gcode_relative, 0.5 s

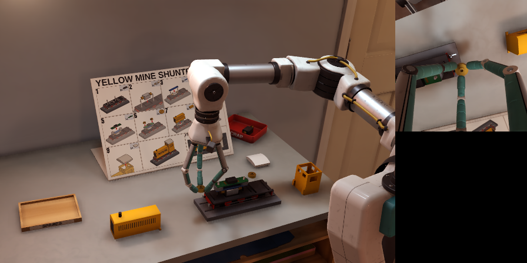R 502 110 88, 0 1 -100, 82 58 1, 20, tips 0 -15 199, 15 9 199, -15 9 199. Camera -419 768 878, 72 -50 -48, -54 -84 5

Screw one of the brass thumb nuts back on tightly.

G91 G1 X-4.2 Y-33.8 Z2.6 A-0.2 B-0.1 C9.2 S5.5
